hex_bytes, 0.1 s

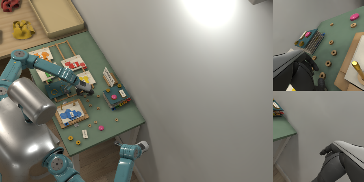R 197 1491 629, 0 100 0, 77 0 64, 72, tips 15 -12 123, 16 106 124, 6 44 74. L -123 1656 1069, 0 100 0, -100 0 -9, 13, tips 17 -27 106, 17 -67 108, 6 -43 74. Base. Camera 1665, 10 82 56, 99 -12 0

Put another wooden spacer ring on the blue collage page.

8008008008008008004178008008008008008008008008007FC7FC83B800800800DE6800800800800800800800800800800800800
